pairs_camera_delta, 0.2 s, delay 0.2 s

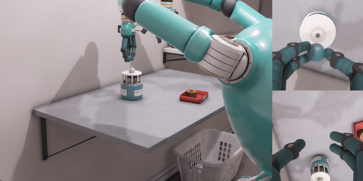R 132 -229 1701, -2 96 28, 78 20 -60, 41, tips 0 -30 145, 12 28 147, -12 28 147. L -35 -138 1545, -1 96 28, -32 26 -91, 20, tips 0 18 145, 12 -19 146, -12 -18 146. Base. Camera 1206, 2 -96 -28

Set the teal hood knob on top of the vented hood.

R: position x=+0 y=+0 z=+0 thumb thumb_x=+0 thumb_y=+0 thumb_z=+0 middle middle_x=+0 middle_y=+1 middle_z=+0 | L: position x=+14 y=+16 z=-3 grip=-15 thumb thumb_x=+0 thumb_y=-14 thumb_z=-6 index index_x=+0 index_y=+11 index_z=-4 middle middle_x=+0 middle_y=+11 middle_z=-4 | base forward=+0 left=+0 turn_left=+0.0
